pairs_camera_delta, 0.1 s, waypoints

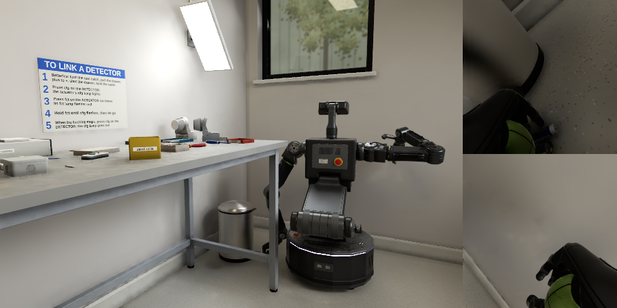R 1076 49 2142, 1 99 12, 23 -12 97, 13, tips 15 27 124, 15 67 125, 6 43 75, -10 40 67, -22 39 59. L 258 713 2231, 1 99 11, 88 4 -47, 12, tips 15 -27 124, 15 -66 125, 6 -44 74, -10 -40 66, -22 -39 60. Base. Camera 988, -1 -99 -12

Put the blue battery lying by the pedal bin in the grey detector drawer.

R: position x=+0 y=-1 z=+0 rotation rx=+0.3 ry=+0.0 rz=-0.1 grip=+1 thumb thumb_x=-1 thumb_y=+0 thumb_z=+0 index index_x=+0 index_y=+1 index_z=+0 middle middle_x=+0 middle_y=+0 middle_z=+0 ring ring_x=+0 ring_y=+0 ring_z=+0 little little_x=+1 little_y=+0 little_z=-1 | L: position x=+0 y=-1 z=+0 rotation rx=-0.6 ry=+0.0 rz=+0.1 grip=-8 thumb thumb_x=+0 thumb_y=-6 thumb_z=+0 index index_x=+0 index_y=+6 index_z=+0 middle middle_x=+0 middle_y=+0 middle_z=+0 ring ring_x=+0 ring_y=+0 ring_z=+0 little little_x=+0 little_y=+0 little_z=+0 | base forward=+0 left=+0 turn_left=+0.0
